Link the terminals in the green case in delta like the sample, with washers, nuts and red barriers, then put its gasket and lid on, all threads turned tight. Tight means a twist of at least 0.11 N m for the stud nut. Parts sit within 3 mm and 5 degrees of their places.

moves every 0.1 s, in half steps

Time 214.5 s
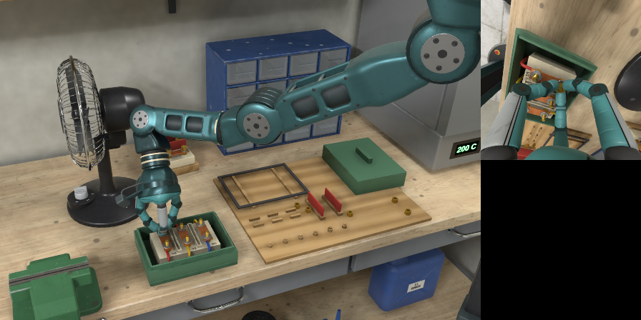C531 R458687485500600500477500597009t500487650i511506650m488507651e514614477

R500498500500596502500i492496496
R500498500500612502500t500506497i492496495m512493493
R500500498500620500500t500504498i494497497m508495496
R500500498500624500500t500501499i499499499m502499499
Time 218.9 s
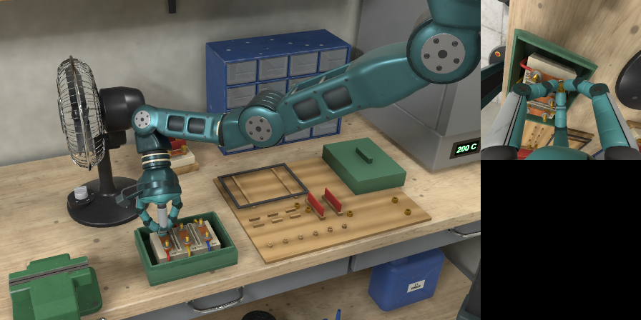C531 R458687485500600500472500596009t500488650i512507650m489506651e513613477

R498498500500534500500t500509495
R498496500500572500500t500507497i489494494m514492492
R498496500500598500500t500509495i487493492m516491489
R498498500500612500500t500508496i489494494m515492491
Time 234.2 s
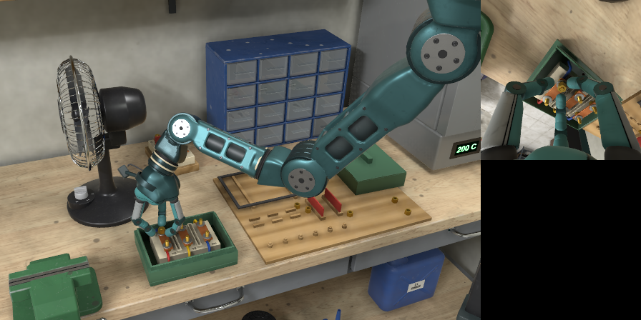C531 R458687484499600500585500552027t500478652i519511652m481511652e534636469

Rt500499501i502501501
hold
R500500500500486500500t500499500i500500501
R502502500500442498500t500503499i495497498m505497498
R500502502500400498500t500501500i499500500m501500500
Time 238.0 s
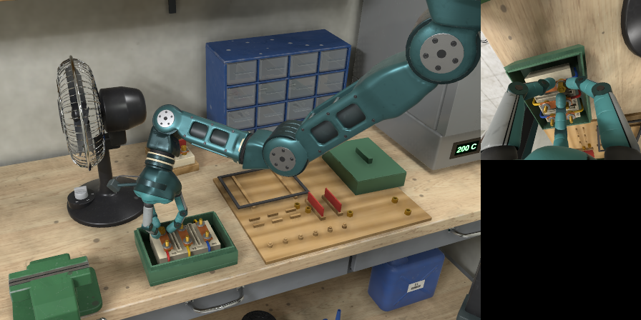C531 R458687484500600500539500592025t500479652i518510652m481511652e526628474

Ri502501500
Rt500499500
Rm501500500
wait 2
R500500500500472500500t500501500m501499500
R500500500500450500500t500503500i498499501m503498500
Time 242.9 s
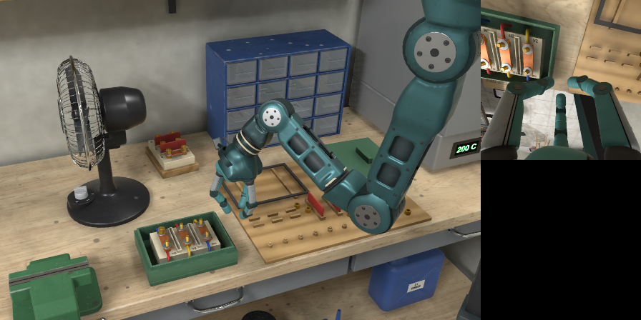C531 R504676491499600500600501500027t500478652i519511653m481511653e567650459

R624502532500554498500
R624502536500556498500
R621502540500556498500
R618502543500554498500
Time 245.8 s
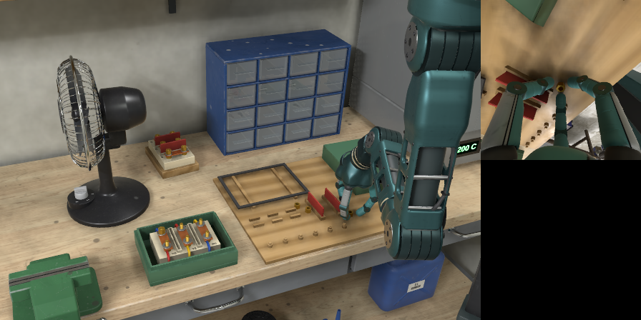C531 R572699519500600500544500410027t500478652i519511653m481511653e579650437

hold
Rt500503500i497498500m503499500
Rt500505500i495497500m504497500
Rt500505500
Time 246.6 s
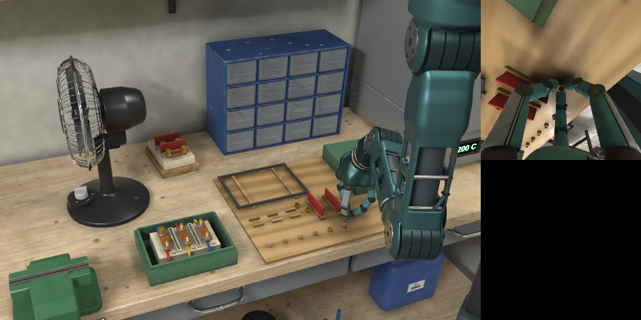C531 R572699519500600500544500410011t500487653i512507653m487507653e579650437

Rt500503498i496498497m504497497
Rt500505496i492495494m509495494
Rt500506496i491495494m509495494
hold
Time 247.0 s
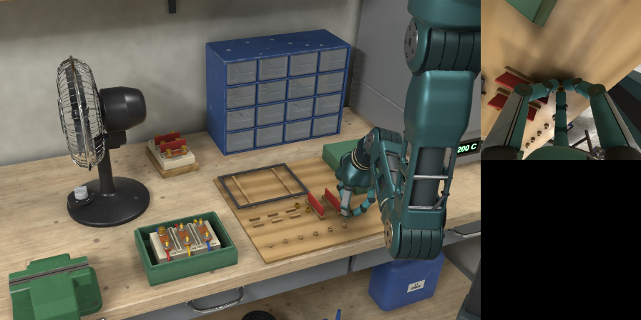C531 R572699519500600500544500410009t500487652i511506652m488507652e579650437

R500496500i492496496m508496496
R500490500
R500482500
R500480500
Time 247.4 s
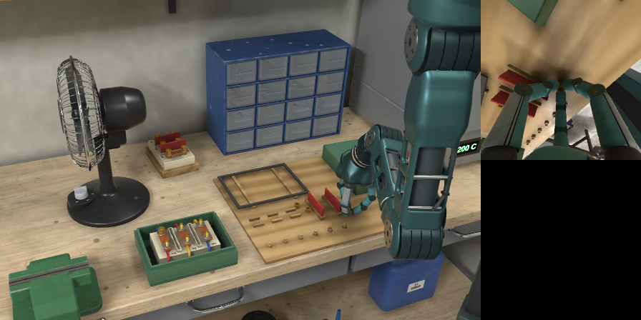C531 R572697519500600500544500410009t500487652i511506652m488507652e579650438

R500482500
R500486500
R500490500
R500496500
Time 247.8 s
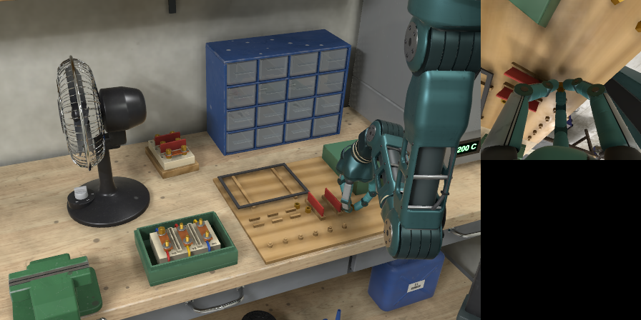C531 R572694519500600500544500410009t500487652i511506652m488507652e579650438

hold
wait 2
R500486500500492500500
R496470499500482500500
R487442496500466500500
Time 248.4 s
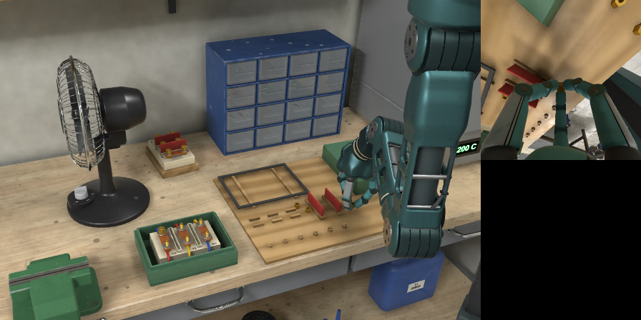C531 R572691519500600500549500413009t500487652i511506652m488507652e579651439

R472424489500452500500
R445428478500440500500
R420446468498434500500
R402470458498432500500
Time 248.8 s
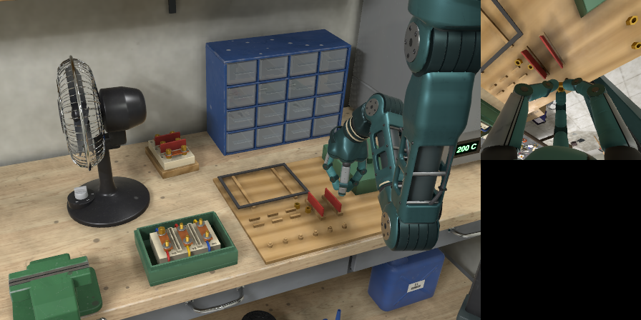C531 R562678515500600501578500438009t500487652i511506652m488507652e580651445

R394488457498432500500
R390500454498430502500
R390502454500430502500
R390500454500432502500
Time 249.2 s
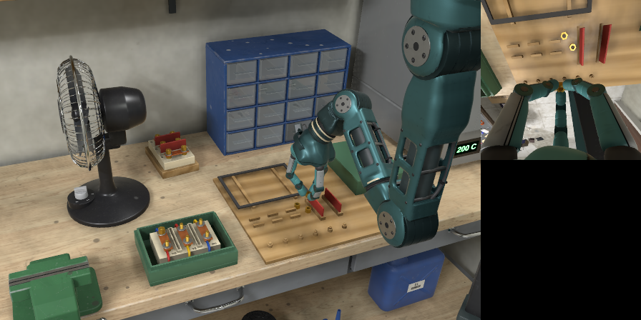C531 R540676506501600501598499482009t500487652i511506652m488507652e580651450

R390500454498432502500
R390500454498432502500
R390502454498432502500
R390502454498432502500
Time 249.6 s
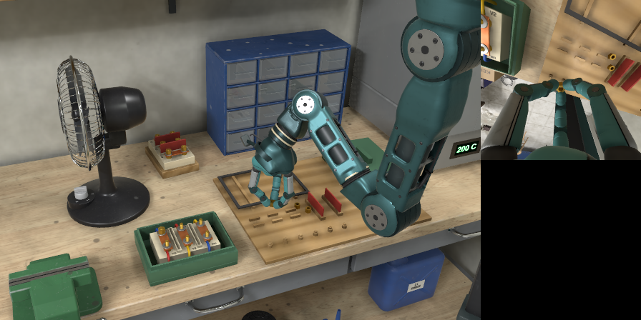C531 R518676497501600501596499529009t500487652i511506652m488507652e572651458

R390500456498432502500
R390500456498432502500
R390500454500432502500
R390500454500432502500
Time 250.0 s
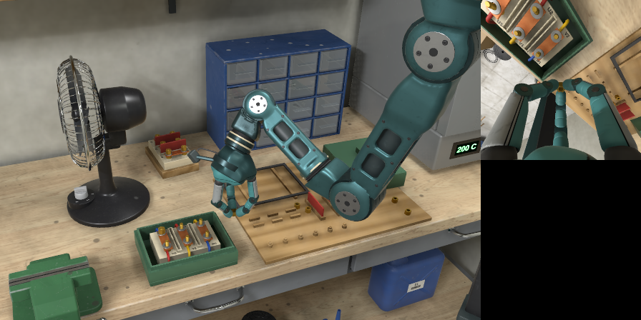C531 R496677488501600501571499570009t500487652i511506652m488507652e557647466

R392500455498432502500
R396500457498436502500
R404502459500440502500
R419504465500448502500
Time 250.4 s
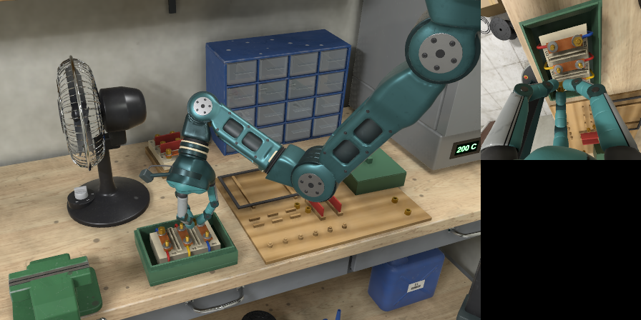C531 R474677479500600500532499595009t500487652i511506652m488507652e537638469

R434506472500458500500
R453510479500468500500
R468516486500476502500
R483520493500486502500
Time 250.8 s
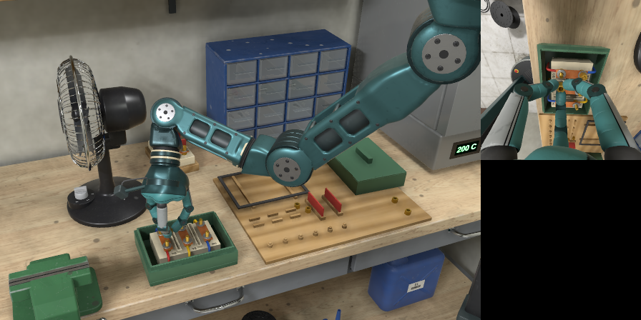C531 R463679474500600500507499600009t500487652i511506652m488507652e526630469

R492518499500492500500
R498512500
R500508500
hold
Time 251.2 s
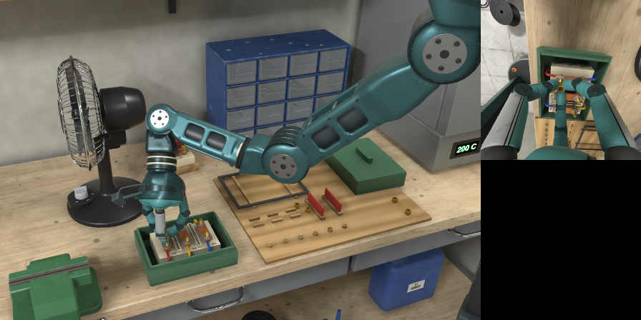C531 R462682474500600500504500600009t500487652i511506652m488507652e525629469

hold
hold
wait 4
R500502502
R500506502
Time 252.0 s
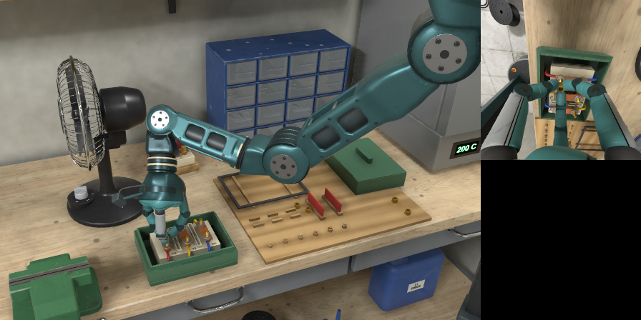C531 R462682474500600500504500600009t500487652i511506652m488507652e525629469

R500508502
R502508500
R502508500
R500508500
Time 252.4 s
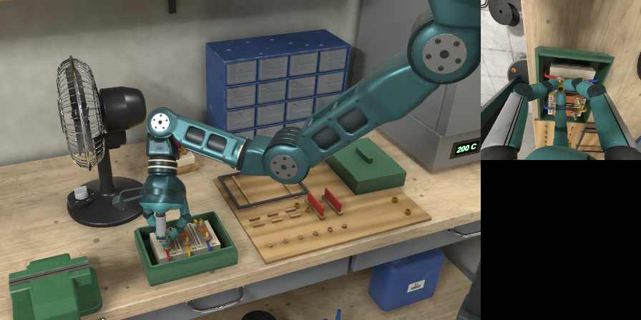C531 R462684474500600500504499600009t500487652i511506652m488507652e525629470

R500508500
R500508500
R500506500
hold
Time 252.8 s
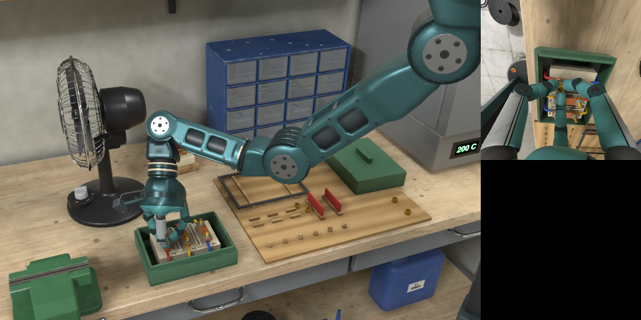C531 R462685474500600501504499600010t500487652i511506652m488507652e525629470

Ri493495496m507495496
hold
R500500500500508502500t500508496i491494495m509494495
R500502500500550502500t500513494i486490491m515490491
R500502502500594500500t500514492i483489489m517489489
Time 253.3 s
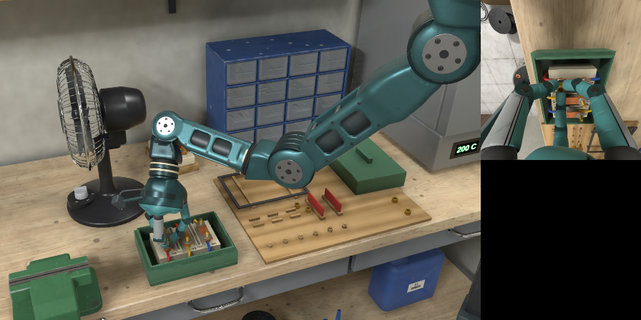C531 R462686474500600500526500597009t500488652i511506652m488507652e528631469

R500502500500620500500i483489489m518488488
R500502500500626500500t500511494i487492492m513491492
R500502500500626502500t500504499i496497498m505497498
R500500500500608502500t500499500i501500500m499500500
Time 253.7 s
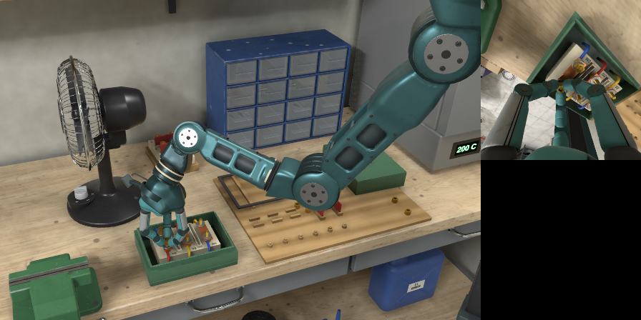C531 R462686474500600500591500543010t500487652i511506652m488507652e539640463

R500502500500528502500t500499500i501501500m499501500
R500504498500438500500t500498500i501501500m498501500
R500504500500386498500t500498500i501501500m498501500
R498500500500374500500m502499500
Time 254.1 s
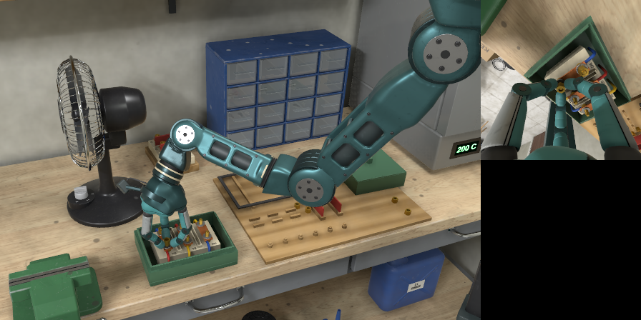C531 R463686474500600501566499575015t500484652i514508653m486508652e537639465

R498500500500374500500m504498500
R500498500498382500500
R500498498498424500500t500503499i495497498m504498498
R498498500498476500500t500509496i488493494m510494493
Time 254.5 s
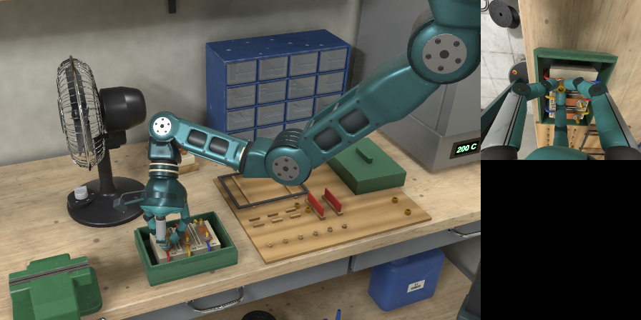C531 R463686474500600500505500600012t500486652i512507652m488507653e526630469

R498500502500544500500t500513493i482490489m517490488
R500500502500594500500t500512494i482490489m517490488
R500498500502620500500t500509496i487492492m515492491
R500498500502626500500t500507496i489494493m512493493
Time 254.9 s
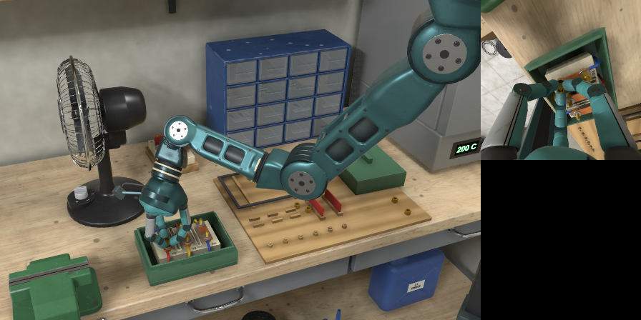C531 R463686474501600500564499577009t500487651i511506651m489506652e534636467

R500498500500626500500t500503499i496498498m504498498
R500498498500608502500t500499500i501500500m499500500
R500498498500526502500t500499500m499501500
R500500498500438500500t500498500i501501500m499501500
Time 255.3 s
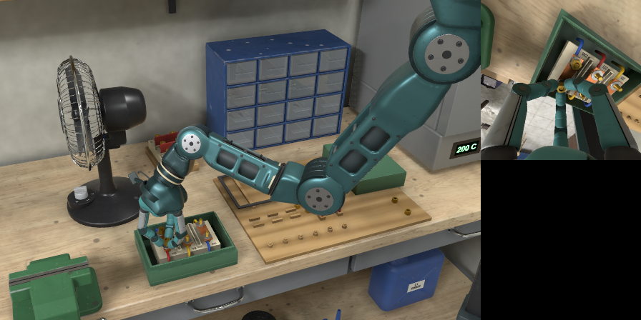C531 R463686474500600500591500542013t500486651i513508652m487507652e541641462

R500500502500386500500t500498499i501501499m498501499
R498500502500374500500t500498501i501500500m502499500
R498500500498374500500t500497502i501501501
R500500498498382500500t500500501i498499499m502499499
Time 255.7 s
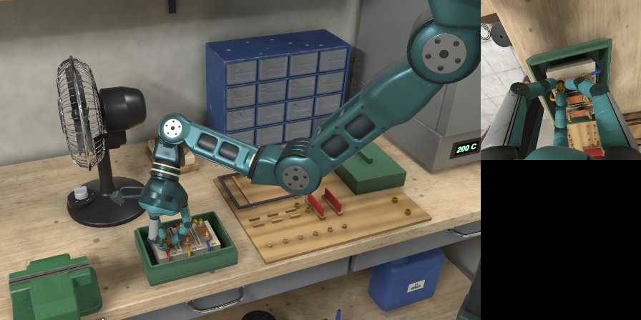C531 R462686474500600500527500596016t500482653i514508652m487507652e531634468

R500498498498424500500t500507497i490494495m509495495
R500498500500478500500t500513493i484491490m515491490
R500500500500544500500t500512493i484491490m516491489
R500498500500594500500t500507496i488493493m513493492
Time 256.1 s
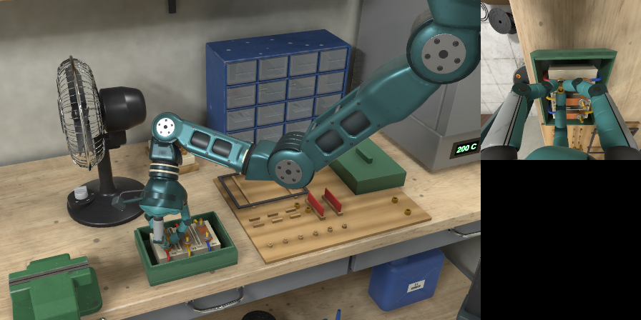C531 R463686474500600500526500597009t500487650i511506650m489507651e528632469

R500498500500620500500t500506497
R500498500500626500500t500505497i490495494m510494494
R500498500500626500500t500502499i497498498m504498498
R500498498500608502500t500500499i501500500m499500500
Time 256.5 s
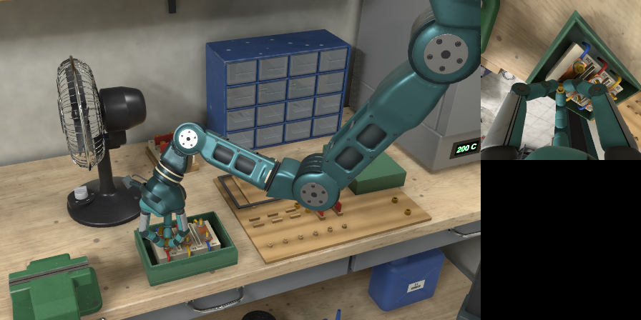C531 R463686474501600500591499542010t500486650i511507651m488507651e539640463

R500498498500526502500t500499500m499501500
R500498498500438500500t500499500i501500500
R500500502500386498500
R498502502500374500500t500495502i503502501m500500501
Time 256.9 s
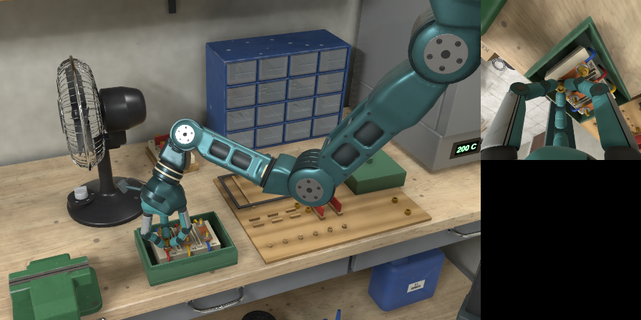C531 R463686474501600501566499575014t500484650i513508651m487508651e537639465

R498502500500374500500t500498501i499499500m501499500
R500500498498382500500t500505498i491495496m509495495
R500496498498424500500t500512494i484491491m516491490
R500498500498478500500t500512495i485491491m516491490
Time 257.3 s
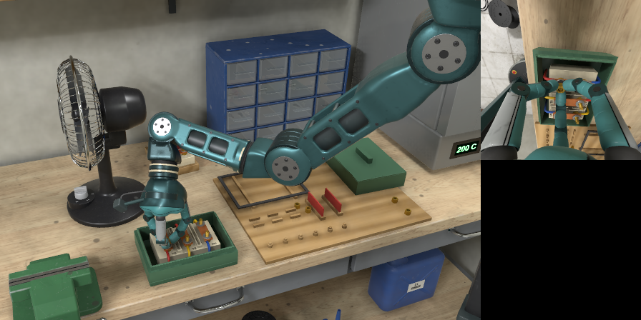C531 R463686474500600500505500600009t500487649i511506650m489506650e526630469

R500498500500544500500t500509496
R500498500500594500500t500507497i488493493m513492492
R500498498500620500500t500504498i492495495m510495495
R500498498500624500500i493496496m508495496
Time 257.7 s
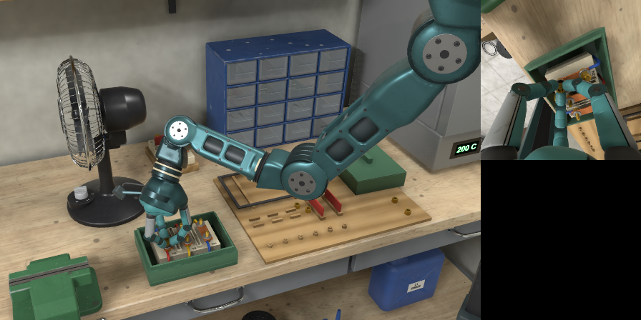C531 R463686474501600500564500577009t500487650i511506650m489507651e534636467

R500498498500624500500t500501500i497499499m503498499
R500498498500610502500t500499500i500500499m500500499
R500498498500528502500i501500500m499501500
R500500498502438500500t500499499
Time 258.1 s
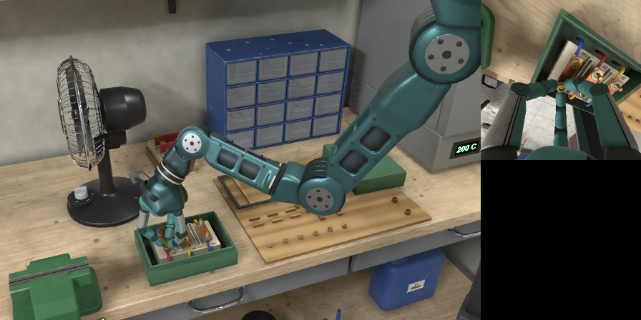C531 R463686474500600500591500541013t500485650i513508651m487507651e541642462

R500502502502386498500
R498502502500374500500t500495502i502501501m499500501
R498500502498374500500
R498498500498382500500t500501500i495497498m505497498
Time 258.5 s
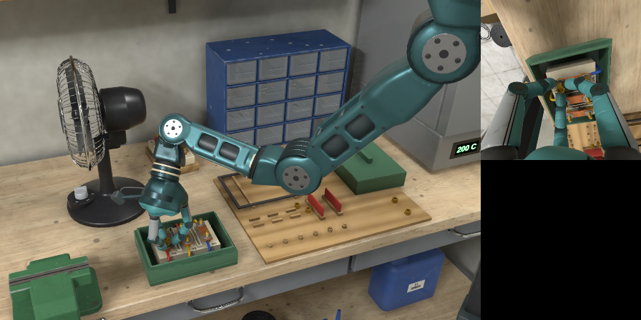C531 R462686474500600500527500596017t500481652i514508652m486508652e531634468

R500498498498424500500t500509496i487493493m512493493
R500498498498478500500t500514493i483490489m517490489
R500500500500544500500t500510495i485491491m516491490
R500498500502594500500
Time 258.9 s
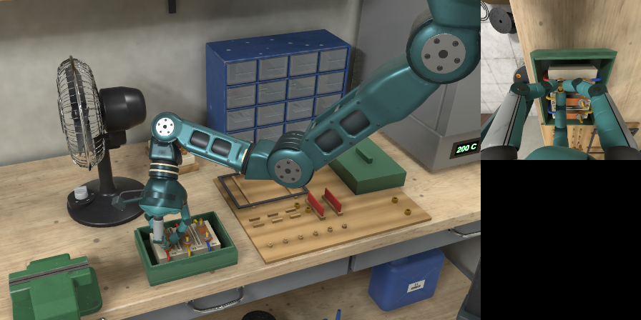C531 R462686474500600500525500597009t500487649i510506650m489506650e527631469

R500498498502620500500t500505498i489494494m513493493
R500498498500618500500t500507497i487493492m514492491
R498498498498576502500t500508496i486492491m515492491
R498498498500532502500
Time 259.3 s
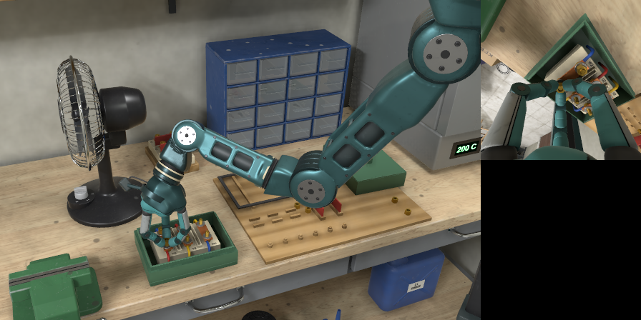C531 R463686474500600499579500561009t500487650i510506650m489506651e538639464

Ri485492491
hold
R498498498500506500500t500506497i489494493m512494493
R500498498500548500500t500502499i496498498m504498498
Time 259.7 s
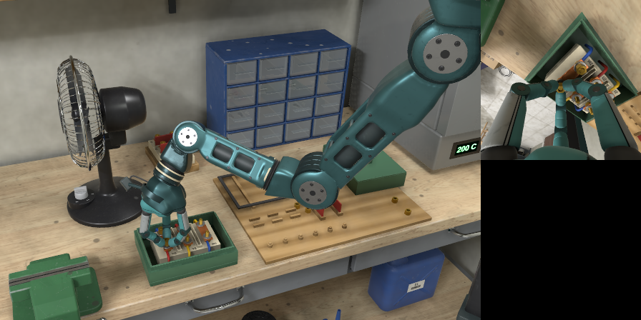C531 R463686474500600500583500556009t500487649i511506650m489506651e539640464

R498498498500578500500t500499500i501500500m499500500
R500498498502520500500t500499500
R500500500502436500500t500499500
R500502502500386500500i499499499
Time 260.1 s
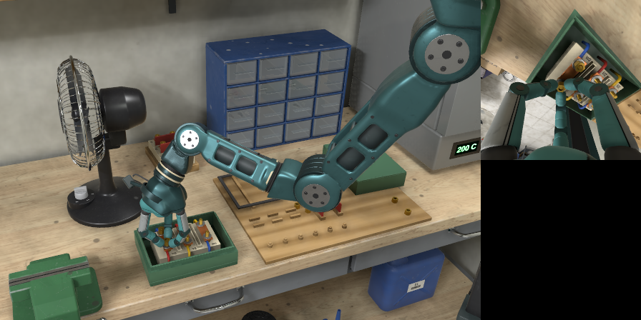C531 R463686474500600501581499559013t500485650i513508651m488507651e540640463

R498502502498376500500t500495502i502501501m499500501
R498500502498374500500t500499501i498499499m502499499
R498498500500382500500t500505498i490494495m509495495
R498498498500422500500t500512494i484491490m516491490
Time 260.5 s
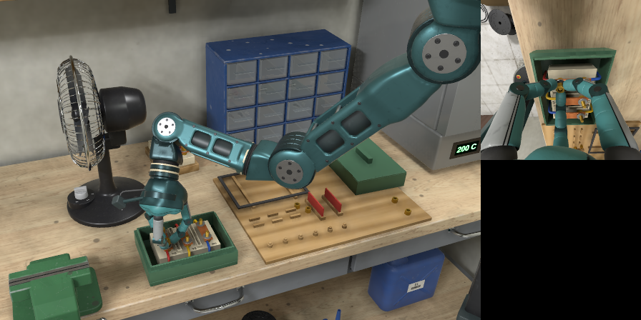C531 R462686474500600500510500599011t500485650i511506650m488507651e528632469

R500498498498476500500t500511495i485491491m516491490
R500498498500544500500t500508496
R500498500500596498500
R500498498500622500500t500506498i489494494m513493493
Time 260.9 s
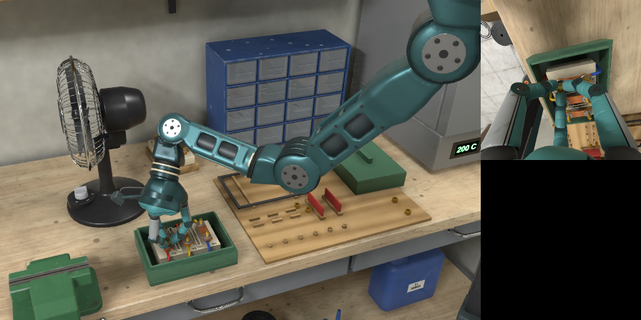C531 R463686474501600500546500589009t500486650i510506650m489507650e531634468

R500498498500626500500t500505498i491495495m511494494
R500498498502624500500t500502499i497498498m504498498
R498500498502608500500t500500499i500500499m499500500
R498500498502528502500t500499500
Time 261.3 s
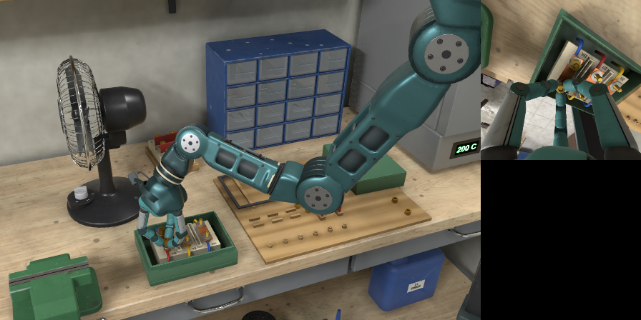C531 R463686474501600500595499531012t500486650i512507651m487507651e541641462

R500500500500438502500
R500500502500386500500i498499499
R498500502500374500500t500495503i504502502m499500502
R498500500500374500500t500496502i503502502m498501501
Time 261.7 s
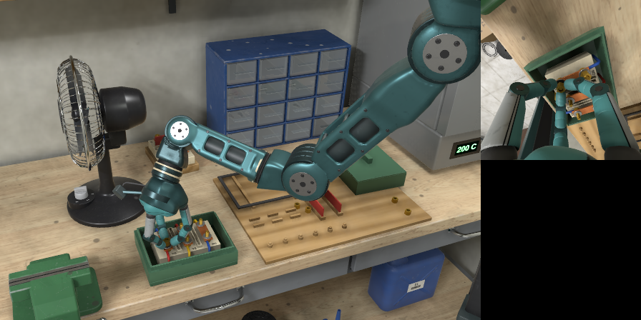C531 R463686474500600500547500588017t500482652i514508651m486508652e534637466

R498500500500384500500t500502499i495497498m506497497
R500498498498424500500t500510495i487492493m513492492
R500498500498476500500t500513493i483490489m517490489
R500500500500544500500t500509496i486492491
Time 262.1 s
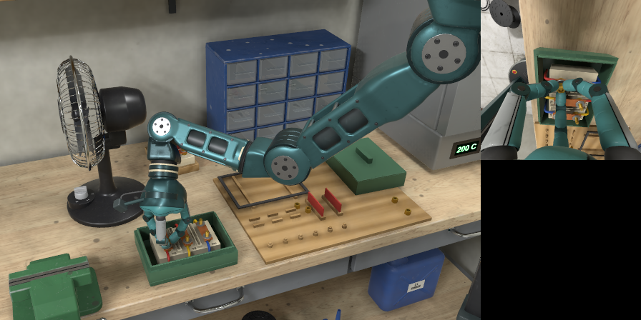C531 R462686474500600499508501600009t500487649i511506650m488507651e526630470

R500500500502596498500
R500498500502622500500t500503499i492496496m510494495
R500498500500624500500i493496497m508495496
R500498500500624502500t500501500i498499499m503498499
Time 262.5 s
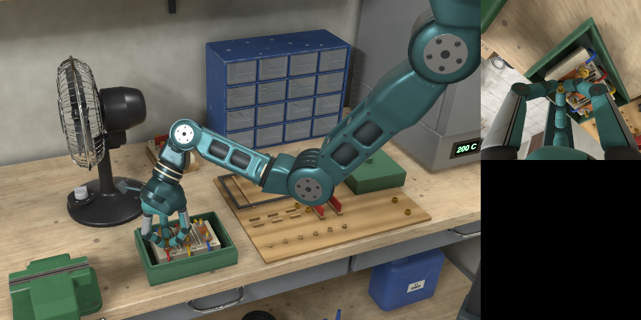C531 R463686474501600500579499561010t500486650i511506650m488507651e537638465

R500500498500608502500t500500499i500500499m500500499
R500500498500528502500t500499499i500500499m500500499
R500500498500438500500m500500499
R500500502500386498500
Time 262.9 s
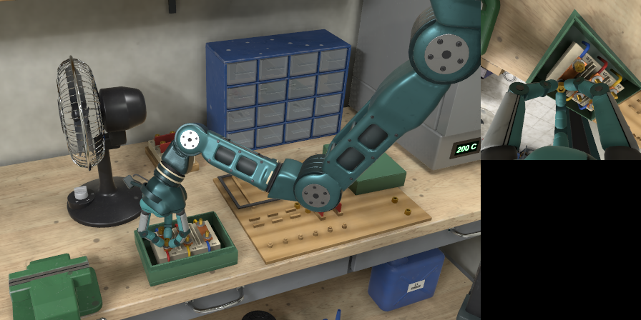C531 R463686474500600500581500559013t500485649i513507650m487507651e540641463

R498500502500374500500t500494503i504502502m499501502
R498500500500374500500t500494503m497502502
R500500498498382500500t500501501i496498499m505497498
R500498498498424500500t500510496i487492493m513492492
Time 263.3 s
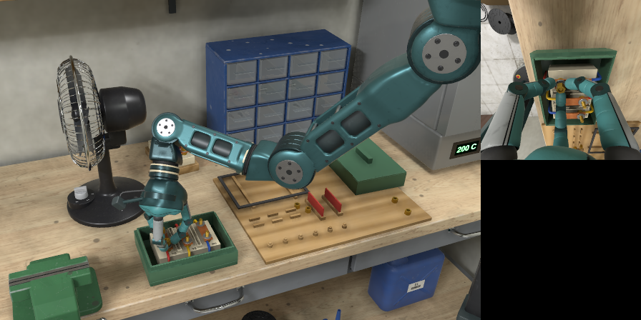C531 R463686474500600500510500600015t500482651i513507651m487507651e528632469

R500498500498478500500t500514493i482490489m518490489
R500498500500544500500t500510495i485492491
R500498500500594500500
R500498500502620500500
